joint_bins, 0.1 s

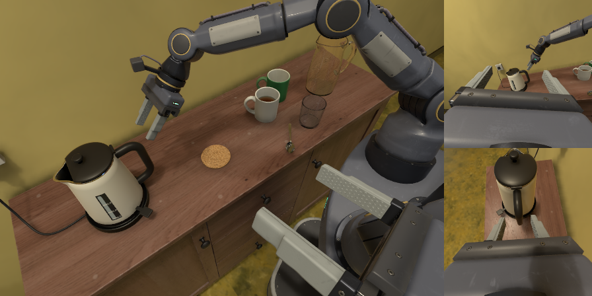R joints -34 63 -14 50 29 47 124, 636 188 1031, 26 62 -74, 92 -39 0, 55. L joints 46 -52 -25 130 59 78 59, 220 321 1264, 97 -24 -7, -24 -89 -39, 110. Torso joints 518. Camera 211 463 1498, 37 -52 -77, -85 -53 -5

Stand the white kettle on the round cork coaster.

128 138 128 117 128 129 131 127 128 128 128 128 128 128 128 255 128
